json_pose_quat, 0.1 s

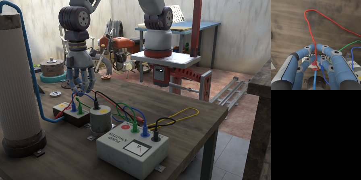R 903 72 79, 0 1 -100, -17 98 1, 0, tips 18 -8 148, 18 8 148, -18 5 149, -18 -6 148. Camera 1405 703 395, -73 -57 -38, -61 80 -1
{"arm": {"position": [0.903, 0.072, 0.079], "rotation": [0.002, -0.087, 0.996, 0.003], "gripper": 0.000, "thumb": [0.018, -0.008, 0.148], "index": [0.018, 0.008, 0.148], "middle": [-0.018, 0.005, 0.149], "ring": [-0.018, -0.006, 0.148]}}

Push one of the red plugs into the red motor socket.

{"arm": {"position": [0.900, 0.072, 0.112], "thumb": [0.019, 0.019, 0.131], "index": [0.018, -0.031, 0.121], "middle": [-0.018, -0.034, 0.119], "ring": [-0.018, 0.030, 0.121]}}
